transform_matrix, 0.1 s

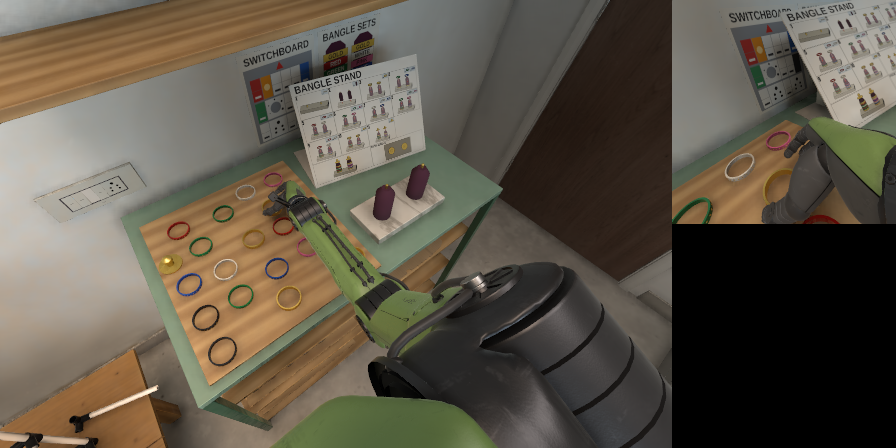R 681 -244 45, 60 44 -67, 59 -81 1, 46, tips 15 5 124, 15 88 125, 7 44 74, -10 40 66. Base. Head -37 53. Camera 109 -44 707, 48 -36 -80, -60 -80 0
matrix: 0.536 0.591 0.603 0.681 0.400 -0.806 0.436 -0.244 0.744 0.008 -0.668 0.045; gripper: 0.046; thumb: 0.015 0.005 0.124; index: 0.015 0.088 0.125; middle: 0.007 0.044 0.074; ring: -0.010 0.040 0.066
base: 0.000 0.000 0.000
head: -0.638 0.927

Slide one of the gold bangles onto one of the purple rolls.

matrix: 0.531 0.598 0.600 0.683 0.404 -0.802 0.440 -0.244 0.744 0.009 -0.668 0.036; middle: 0.006 0.044 0.075
